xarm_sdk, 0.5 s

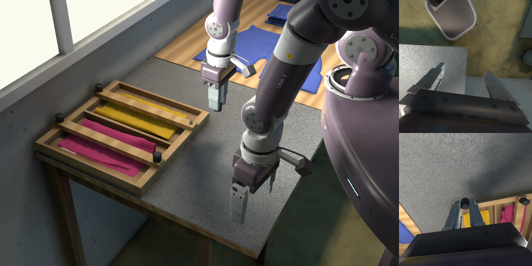R 320 -384 135, 0 -1 -100, 59 81 -1, 21. L 296 -29 143, 0 0 -100, 68 74 0, 94. Base. Camera 483 610 849, -9 -77 -63, -99 10 2
right.set_servo_cartesian([320.4, -383.6, 135.5, -179.7, 0.5, 143.6])
right.set_gripper_position(189)
left.set_servo_cartesian([296.0, -29.0, 142.7, 180.0, 0.3, 137.4])
left.set_gripper_position(850)
base.move(0.0, 0.0, 0.0)

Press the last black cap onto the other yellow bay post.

right.set_servo_cartesian([385.5, -411.6, 122.9, -179.7, 0.3, 143.6])
right.set_gripper_position(4)
left.set_servo_cartesian([296.8, -29.4, 142.5, 180.0, 0.4, 137.4])
